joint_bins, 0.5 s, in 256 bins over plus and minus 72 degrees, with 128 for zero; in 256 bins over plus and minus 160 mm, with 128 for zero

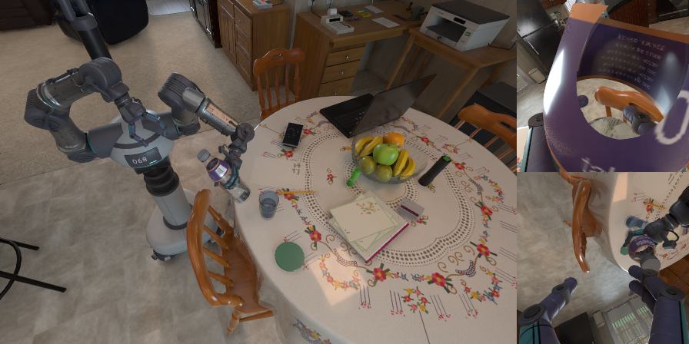R joints 157 -3 76 57 -37 -85 -21, 279 79 341, 40 33 -85, 3 93 37, 46, tips 0 -29 96, 8 28 97, -8 29 96. L joints 153 -7 -41 111 -80 83 120, 395 212 211, 71 -63 -31, -70 -58 -42, 33, tips 0 24 94, 8 -18 95, -8 -22 95. Torso joints 146. Camera 790 138 764, -56 26 -78, 40 92 2

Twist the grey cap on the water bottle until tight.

132 167 128 158 123 122 121 141 128 128 128 128 128 128 128 128 128 101 145 138 84 153 103 158 55 128 128 128 128 128 128 128 128 128 128
